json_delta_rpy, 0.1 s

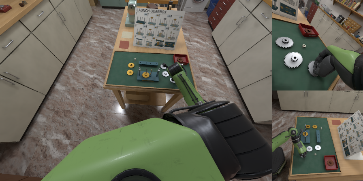R 415 -426 32, 0 0 -100, 25 -97 0, 10, tips 15 34 124, 24 61 126, 6 59 125, -10 40 61. Base. Camera 110 -18 639, 43 -13 -89, -29 -96 0

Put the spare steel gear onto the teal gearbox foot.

{"arm": {"position": {"x": -0.1, "y": -0.2, "z": 14.0}, "rotation": {"roll": -0.3, "pitch": -0.1, "yaw": -2.2}, "grip": 0.00, "ring": {"ring_x": 0.0, "ring_y": 0.5, "ring_z": -1.4}}}
